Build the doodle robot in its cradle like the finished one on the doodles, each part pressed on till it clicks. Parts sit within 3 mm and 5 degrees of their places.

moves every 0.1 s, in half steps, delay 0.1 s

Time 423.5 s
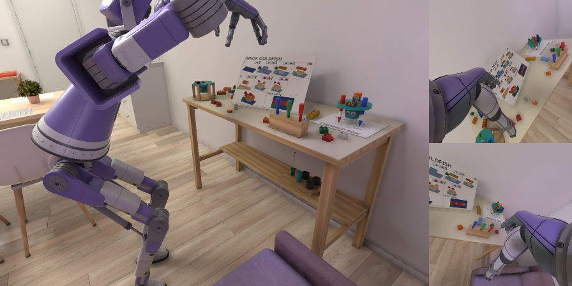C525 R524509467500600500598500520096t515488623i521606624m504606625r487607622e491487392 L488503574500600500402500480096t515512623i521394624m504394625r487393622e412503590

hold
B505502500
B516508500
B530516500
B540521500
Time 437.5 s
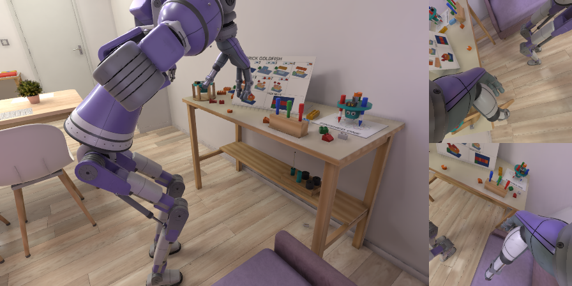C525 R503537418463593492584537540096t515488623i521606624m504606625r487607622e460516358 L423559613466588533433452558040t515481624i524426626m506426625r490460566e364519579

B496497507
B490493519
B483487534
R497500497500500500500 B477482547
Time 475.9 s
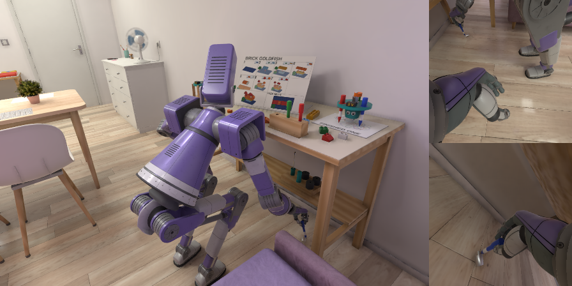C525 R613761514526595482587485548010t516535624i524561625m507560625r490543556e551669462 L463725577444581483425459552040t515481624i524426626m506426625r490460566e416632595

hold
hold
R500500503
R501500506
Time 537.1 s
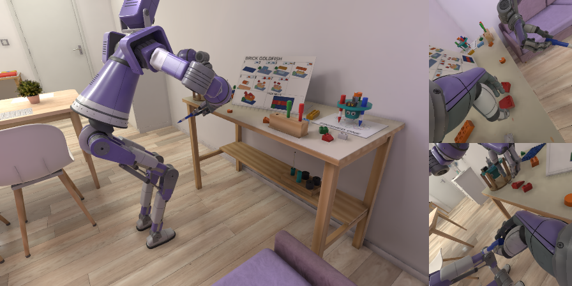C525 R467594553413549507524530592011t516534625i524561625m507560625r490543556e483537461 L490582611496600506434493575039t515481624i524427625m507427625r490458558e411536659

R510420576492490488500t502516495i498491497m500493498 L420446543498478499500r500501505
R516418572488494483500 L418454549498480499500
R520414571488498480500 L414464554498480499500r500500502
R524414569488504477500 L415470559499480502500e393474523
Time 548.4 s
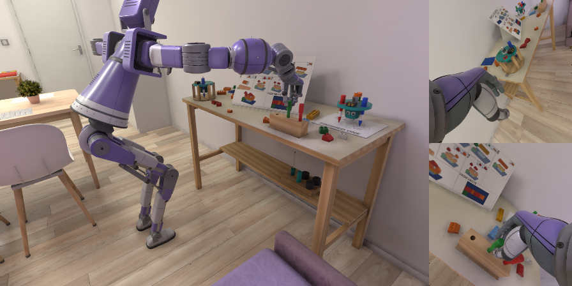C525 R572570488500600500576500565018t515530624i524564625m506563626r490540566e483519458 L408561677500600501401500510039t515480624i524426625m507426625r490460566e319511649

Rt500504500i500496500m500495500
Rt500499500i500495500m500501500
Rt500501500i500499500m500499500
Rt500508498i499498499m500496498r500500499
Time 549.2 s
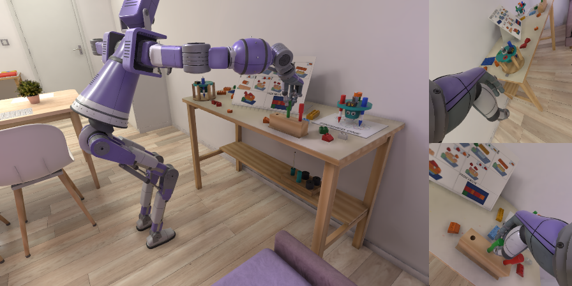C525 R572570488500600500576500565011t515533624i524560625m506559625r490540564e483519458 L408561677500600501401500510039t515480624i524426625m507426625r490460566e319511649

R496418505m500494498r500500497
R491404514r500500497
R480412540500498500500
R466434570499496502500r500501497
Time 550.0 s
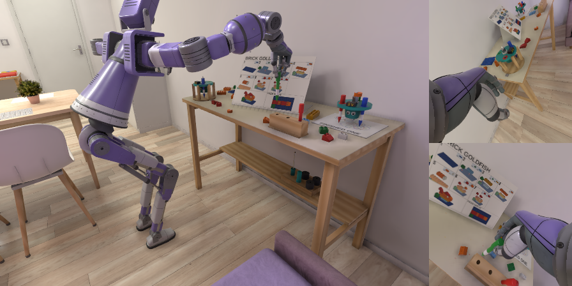C525 R562543507500600500573500568011t516533624i524560625m507558625r490541557e482516457 L408561677500600501401500510039t515480624i524426625m507426625r490460566e319511649

R450494599502492501500r500501499
R450496599502492501500r500501499
R450496601500490500500e527500524
R451496600500490500500e530498530
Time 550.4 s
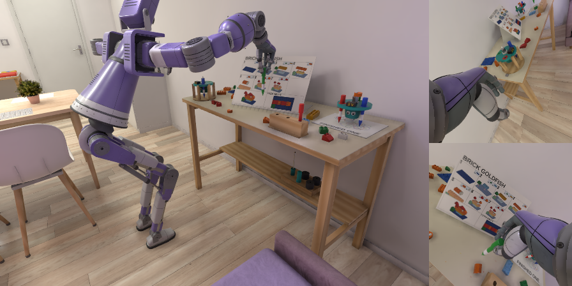C525 R551542528500600500569500572010t516533624i524559625m506558625r490543556e485516460 L408561677500600501401500510039t515480624i524426625m507426625r490460566e319511649

R450496599502490501500e533498535
R447498602502490501500e535500542
R450496599500490500500
R450496601500490500500
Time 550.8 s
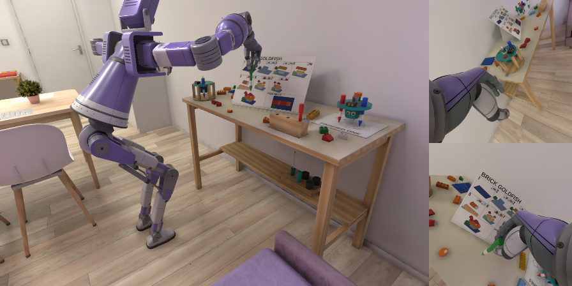C525 R540541550500600500564500577010t516533624i524559625m506558625r490543556e492516468 L408561677500600501401500510039t515480624i524426625m507426625r490460566e319512649

R450494601502490501500
R450496599502490501500
R450496599502490501500
R450496599500490500500e530490577
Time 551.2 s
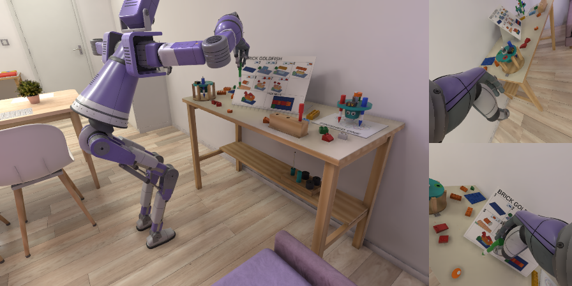C525 R529540572499600500558500581010t516533624i524559625m506558625r490543556e501516482 L408560677500600501401500510039t515480624i524426625m507426625r490460566e319512649

R450496601500490500500
R450496601501490498500
R449498600502490501500
R450496599502490501500
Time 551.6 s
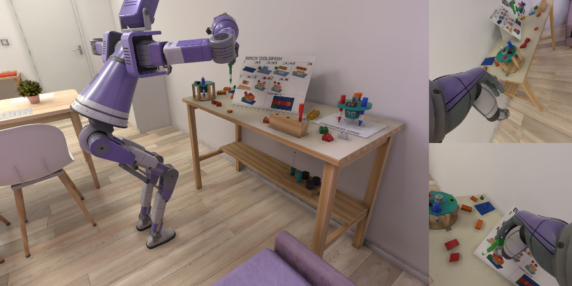C525 R518539593499600500552500586010t516533624i524559625m506558625r490543556e507515501 L408561677500600501401500510039t515480624i524426625m507426625r490460566e319511649

R450496601501490498500e504484599
R449496603501492498500
R450494599500492500500
R450494599500492500500
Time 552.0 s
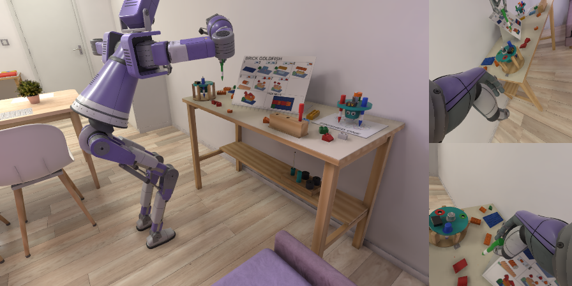C525 R508538613499600500546500589010t516533624i524559625m506558625r490543556e508512522 L408561677500600501401500510039t515480624i524426625m507426625r490460566e319512649

R449496600503492500500
R449498600503494500500e469486594
R450502599501494498500
R453508591
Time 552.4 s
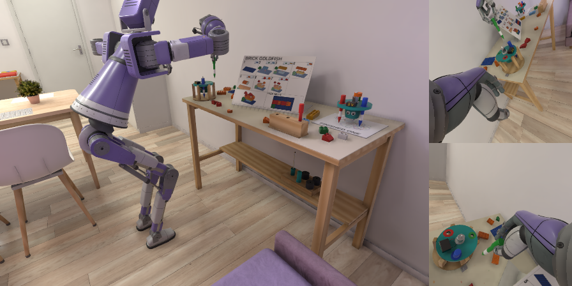C525 R495537637499600500541500591010t516533624i524559625m506558625r490543556e502510544 L408560677500600501401500510039t515480624i524426625m507426625r490460566e319511649

R463516573502496501500
R476520548
R491514521
R496506507501500498500
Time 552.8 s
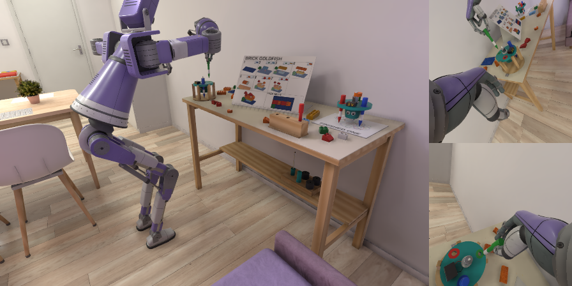C525 R487540653499600500538501592010t516533624i524559625m506558625r490543556e495510558 L408561677500600501401500510039t515480624i524426625m507426625r490460566e319511649

hold
Rt500515495i498493498
R503502500
R503512500498500499500
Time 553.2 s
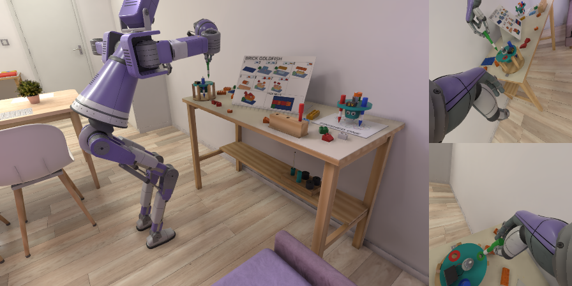C525 R486541654499600500538500593010t515533624i524560625m506558625r490543556e494511559 L408561677500600501401500510039t515480624i524426625m507426625r490460566e319511649

R502524501497500497500
R500534503
R500544503
R500560500e505528494
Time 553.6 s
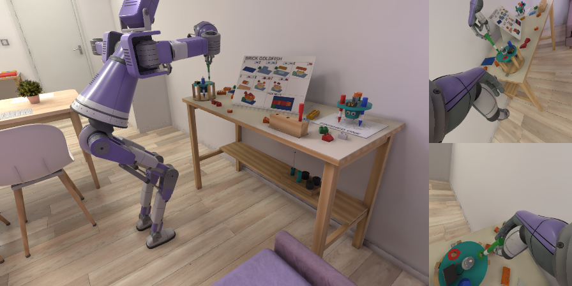C525 R487545654500600499538501593010t515533624i523560625m506558625r490543556e494513560 L408561677500600501401500510039t515480624i524426625m507426625r490460566e319511649

R501570498e506530492
R501572498
R500566500
R500554500
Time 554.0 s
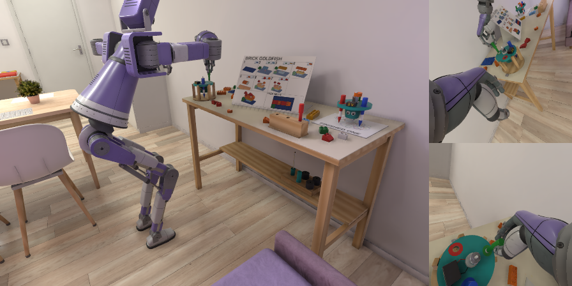C525 R487560654500600499538501593010t515533624i523560625m506558625r490543556e495520558 L408561677500600500401500510039t515480624i524426625m507426625r490460566e319512649

R500538500
R500518500
R500506500
hold
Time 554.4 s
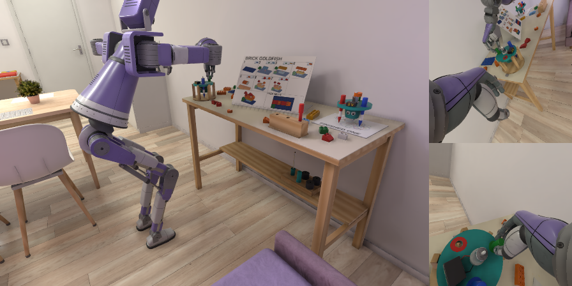C525 R487568654500600499538501593010t515533624i523560625m506558625r490543556e495525558 L408561677500600501401500510039t515480624i524426625m507426625r490460566e319512649

hold
R500498500t500507498i499496499m500496499
R500494500t500501500i500499500m500499500
R500484500t500499500i500501500m500501500
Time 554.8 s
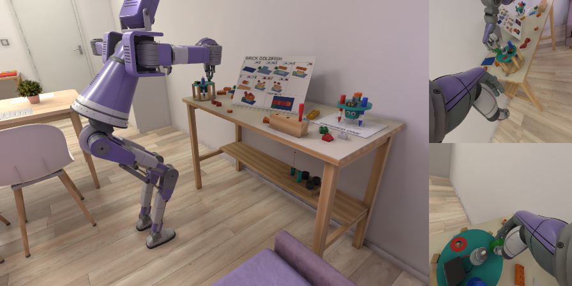C525 R487568654500600499538501592011t515533624i523560625m506558626r490543556e495525558 L408561677500600501401500510039t515480624i524426625m507426625r490460566e319512649

R500476500t500499500i500502500m500502500
R500468503t500498500i500502500
R502466504t500498500i500503500m500503500
R505476512502500501500t500496500i500504500m500506500r500499504
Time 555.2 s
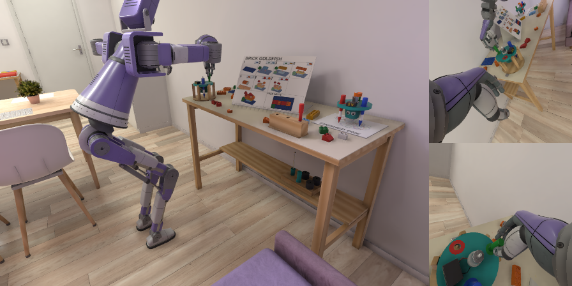C525 R487562654500600499538501593016t515530625i524562625m506561626r490543556e495522559 L408561677500600501401500510039t515480624i524426625m507426625r490460566e319512649

R508490519t500497500r500499505
R508502522r500499505
R508508519m501501500r500499505
R504510511r500499505e495498506
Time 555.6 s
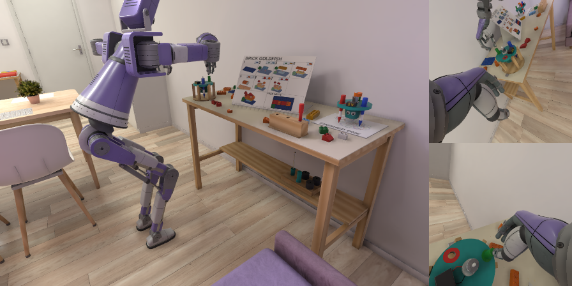C525 R488561658500600500538500593023t515527624i524566625m506566626r490542561e493521561 L408561677500600501401500510039t515480624i524426625m507426625r490460566e319512649

R502512504r500499504
R502516501
R500522500
R500528500
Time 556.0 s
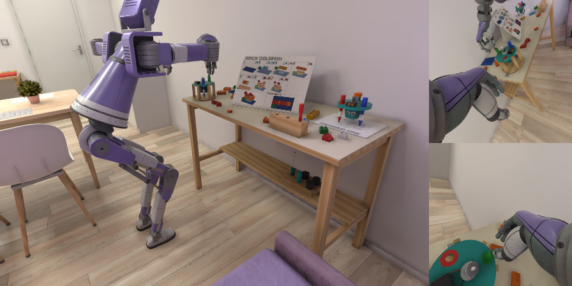C525 R489562659500600500538500593024t515527624i524566625m507566626r490540566e492521562 L408560677500600501401500510039t515480624i524426625m507426625r490460566e319512649

R501534498500500500500
R501534498
Rt500498501
hold
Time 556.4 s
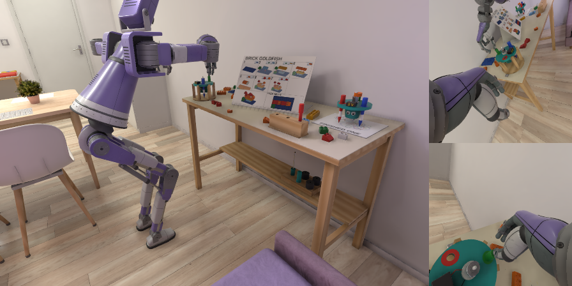C525 R488563659499600501538500593022t514528624i524566625m507566626r490540566e492522562 L408560677500600501401500510039t515480624i524426625m507426625r490460566e319512649

hold
R503506500t501496502i500501500m500501500
R505482494
R520460467501502498500t501494501i500501500
R532448433501504498500t500499500e541472438
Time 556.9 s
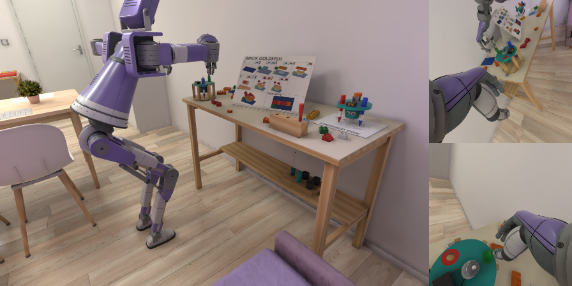C525 R489562659499600499538501593026t515526625i524567625m507567626r490540566e492521562 L408561677500600500401500510039t515480624i524426625m507426625r490460566e319512649

R543460411501506498500t500501499
R548480404500506500500t500502499
R549490403499508502500
R550494399499508502500
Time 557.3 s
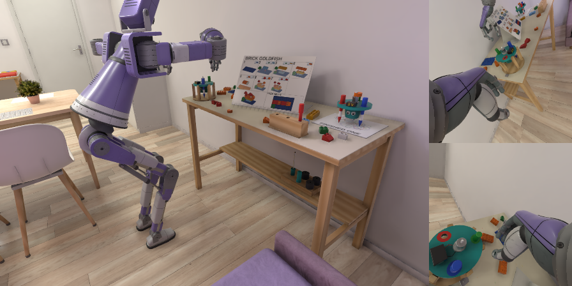C525 R497554642500600501541499591026t515525624i524567625m507567626r490540566e502518546 L408560677500600500401500510039t515480624i524426625m507426625r490460566e319512649

R548496397500508500500e525500401
R550500399499510502500e517498400
R549500400499510502500e510498402
R549500400499510502500
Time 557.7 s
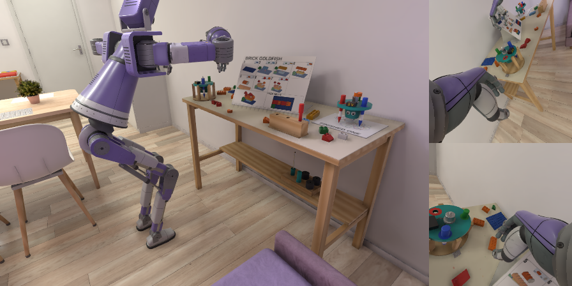C525 R508553620500600501547499588026t515526624i524567625m507567626r490540566e507518525 L408560677500600501401500510039t515480624i524426625m507426625r490460566e319511649

R547498402500510500500
R548498404498510499500
R549500403497512500500
R549500400499512502500e480494414
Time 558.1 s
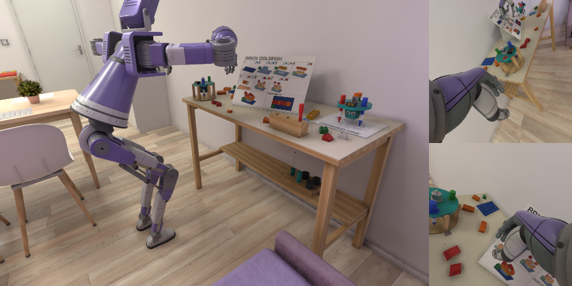C525 R519553599500600501554499584026t515526624i524567625m507567626r490540566e507519504 L408560677500600500401500510039t515480624i524426625m507426625r490460566e319511649

R549498400500512500500e475492414
R547498402500512500500e471496422
R549500403499512502500e467496424
R548500404499512502500
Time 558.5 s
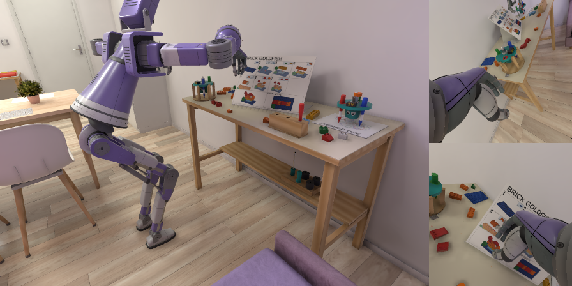C525 R529552577500600501562499579026t515526624i524567625m507567626r490540566e502519485 L408560677500600500401500510039t515480624i524426625m507426625r490460566e319512649

R547498402500512500500
R547498402500512500500
R549498403498512499500
R549500403498512499500
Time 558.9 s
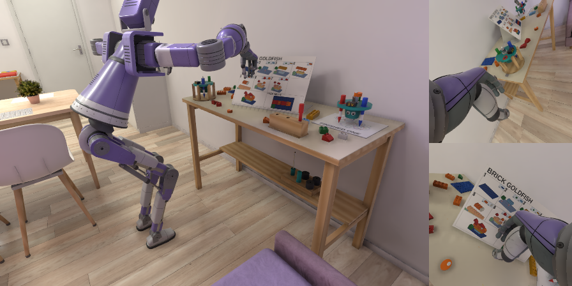C525 R540552556500600501568500573026t515526624i524567625m507567626r490540566e494518470 L408561677500600500401500510039t515480624i524426625m507426625r490460566e319511649

R549500403500512500500
R549500400499512502500
R549498400500512500500
R549498400500512500500
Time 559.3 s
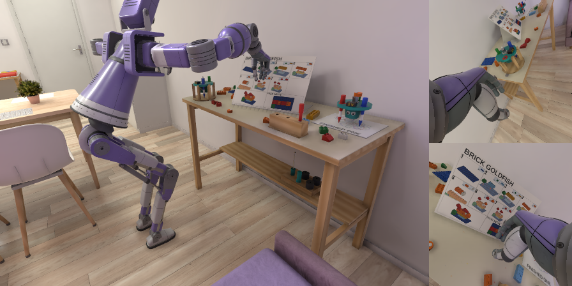C525 R551552535500600500575500567026t515526624i524567625m507567626r490540566e487517461 L408561677500600500401500510039t515480624i524426625m507426625r490460566e319511649

R547498402500510500500
R549498403498510499500
R549500403498510499500
R549500400500510500500
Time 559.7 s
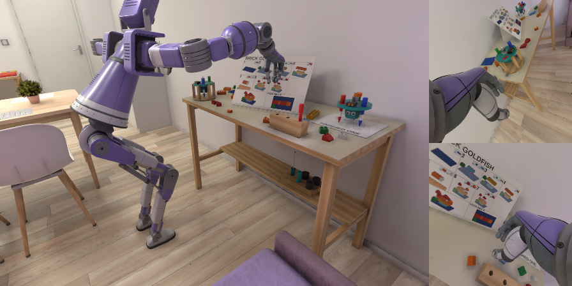C525 R561551513500600501580500561026t515526624i524567625m507567626r490540566e482516457 L408561677500600500401500510039t515480624i524426625m507426625r490460566e319511649

R547500402500508500500
R547502402498508499500
R548506404498508499500
R547510409498506499500
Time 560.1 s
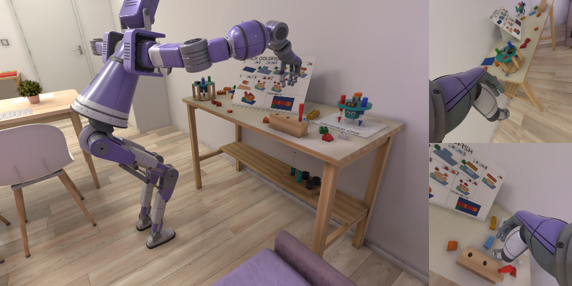C525 R572551492500600501583500555026t515526624i524567625m507567626r490540566e483517458 L408560677500600501401500510039t515480624i524426625m507426625r490460566e319511649

R536518428497504500500
R523522454497504500500e516498518 Le501500498
R511514478
hold
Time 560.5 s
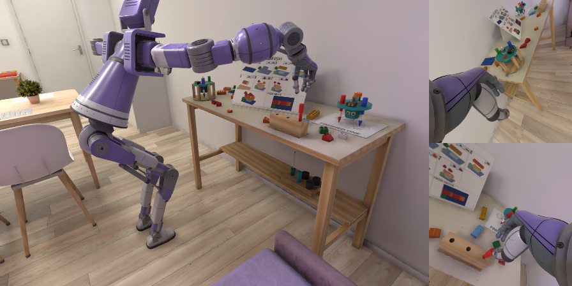C525 R579555477499600500585500552026t515526624i524567625m507567626r490540566e488517463 L408561677500600501401500510039t515480624i524426625m507426625r490460566e319511649

R501502498500500500500
hold
R500500500
R499502502
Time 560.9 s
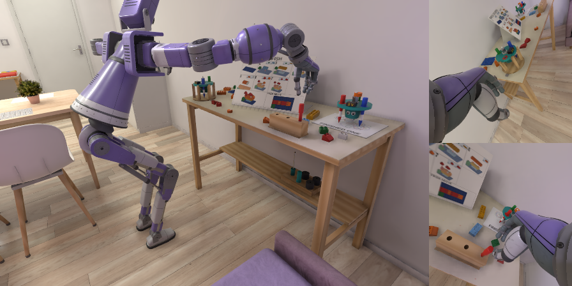C525 R580556475500600500585500552026t515526624i524567625m507567626r490540566e488517463 L408561677500600501401500510039t515480624i524426625m507426625r490460566e319511649

R500522500
R500542500
R500554500
R500552500
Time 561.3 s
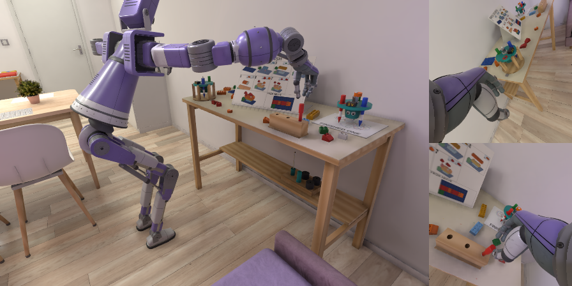C525 R580559475500600500585500552026t515526624i524567625m507567626r490540566e488518463 L408561677500600501401500510039t515480624i524426625m507426625r490460566e319511649

R500544500
R500532500
R500518500
hold
